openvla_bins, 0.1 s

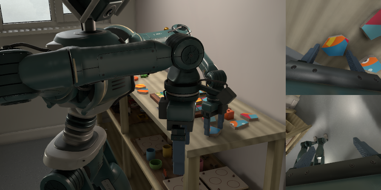R 80 117 675, 3 94 33, -21 33 -92, 110. L 281 135 1314, 2 94 33, 74 -24 63, 77. Base. Camera 597, -3 -94 -33

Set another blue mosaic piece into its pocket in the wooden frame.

128 128 128 128 128 128 255 128 128 128 128 128 128 145 128 128 128
